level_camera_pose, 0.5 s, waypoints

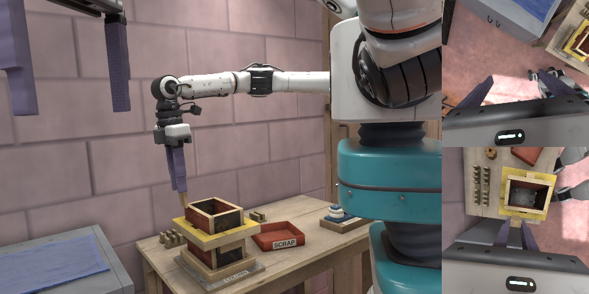R -123 194 770, 5 100 3, 53 0 -85, 28. L -166 -19 359, 0 100 0, 38 0 93, 128. Base. Camera 431, -1 12 99, 100 6 0
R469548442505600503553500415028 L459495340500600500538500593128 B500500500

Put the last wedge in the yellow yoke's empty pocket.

R475557438507600504553500415000
